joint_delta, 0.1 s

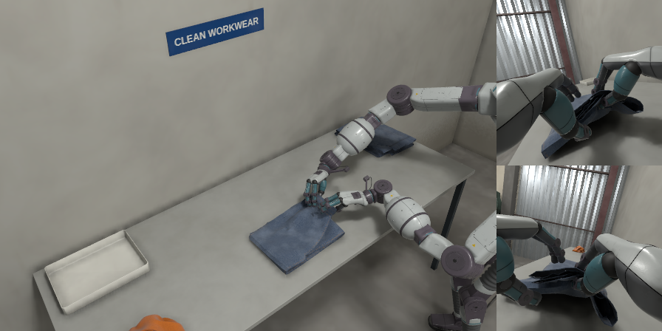R joints 85 33 -113 65 32 33 67, 813 -43 900, 10 68 -73, 60 54 59, 6, tips 22 37 154, 32 63 155, 6 65 155. L joints 42 16 -61 94 -42 -81 103, 745 -9 895, 69 2 -72, -61 -52 -60, 76, tips 21 -9 153, 30 -106 154, 6 -106 155. Torso joints 550. Base. Camera 851 1436 2176, 14 -80 -58, -99 -14 -4

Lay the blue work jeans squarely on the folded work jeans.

R501501499501500501501494t502530490i497482492m501490495 L497496498492488498508499t500500500i500499500m500500500 B500500500
